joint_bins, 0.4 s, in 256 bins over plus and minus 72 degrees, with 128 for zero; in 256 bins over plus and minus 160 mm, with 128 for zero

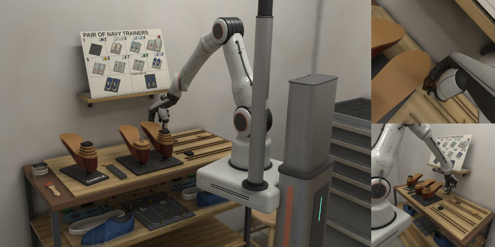R joints 14 20 113 30 19 -51, 651 -94 97, -5 0 -100, 100 3 -5, 28, tips 22 47 176, 33 93 178, 9 99 179, -14 61 79, -31 59 72. Torso joints 530. Base. Camera -713 1256 717, 63 -72 -29, -75 -66 0

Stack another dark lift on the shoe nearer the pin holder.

126 118 135 88 129 184 24 128 128 128 128 128 128 128 128 128 128 128 128 128 128 128 128 128 128 128
